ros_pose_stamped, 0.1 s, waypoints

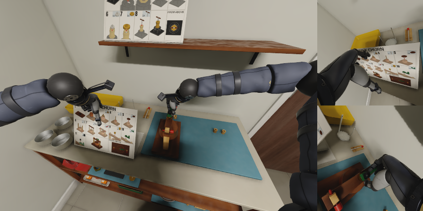R 555 -146 257, 0 -1 -100, 99 16 0, 16, tips 15 25 124, 16 69 125, 6 44 73, -10 40 65, -22 39 59. L 521 200 316, 0 0 -100, -96 -26 0, 96, tips 15 13 123, 24 -106 124, 6 -106 125, -10 -40 66, -21 -39 59. Base. Camera 135 -13 648, 77 -12 -63, -15 -99 0
right_pose: {position: {x: 0.5546, y: -0.1458, z: 0.2572}, orientation: {x: 0.649, y: 0.761, z: -0.002, w: 0.002}}
right_gripper: {position: 0.0164}
right_thumb: {thumb_x: 0.0149, thumb_y: 0.0248, thumb_z: 0.1242}
right_index: {index_x: 0.0155, index_y: 0.0687, index_z: 0.1252}
right_middle: {middle_x: 0.0059, middle_y: 0.0437, middle_z: 0.0727}
right_ring: {ring_x: -0.0099, ring_y: 0.0401, ring_z: 0.0647}
right_little: {little_x: -0.0215, little_y: 0.0389, little_z: 0.0589}
left_pose: {position: {x: 0.5209, y: 0.2004, z: 0.3161}, orientation: {x: 0.795, y: -0.606, z: 0.001, w: 0.002}}
left_gripper: {position: 0.0960}
left_thumb: {thumb_x: 0.0148, thumb_y: 0.0127, thumb_z: 0.1228}
left_index: {index_x: 0.0239, index_y: -0.1061, index_z: 0.1240}
left_middle: {middle_x: 0.0065, middle_y: -0.1062, middle_z: 0.1253}
left_ring: {ring_x: -0.0099, ring_y: -0.0402, ring_z: 0.0660}
left_little: {little_x: -0.0214, little_y: -0.0387, little_z: 0.0594}
base: {forward: 0.0000, left: 0.0000, turn_left: 0.000}

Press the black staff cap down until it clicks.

right_pose: {position: {x: 0.5546, y: -0.1458, z: 0.2672}, orientation: {x: 0.649, y: 0.761, z: 0.003, w: 0.008}}
right_gripper: {position: 0.0155}
right_thumb: {thumb_x: 0.0150, thumb_y: 0.0246, thumb_z: 0.1243}
right_index: {index_x: 0.0154, index_y: 0.0680, index_z: 0.1251}
right_middle: {middle_x: 0.0060, middle_y: 0.0438, middle_z: 0.0736}
right_ring: {ring_x: -0.0099, ring_y: 0.0401, ring_z: 0.0655}
right_little: {little_x: -0.0213, little_y: 0.0390, little_z: 0.0592}
left_pose: {position: {x: 0.5214, y: 0.1999, z: 0.3164}, orientation: {x: 0.795, y: -0.607, z: 0.001, w: 0.004}}
left_thumb: {thumb_x: 0.0149, thumb_y: 0.0126, thumb_z: 0.1228}
left_index: {index_x: 0.0238, index_y: -0.1054, index_z: 0.1239}
left_middle: {middle_x: 0.0064, middle_y: -0.1064, middle_z: 0.1253}
left_ring: {ring_x: -0.0098, ring_y: -0.0404, ring_z: 0.0665}
left_little: {little_x: -0.0212, little_y: -0.0386, little_z: 0.0593}
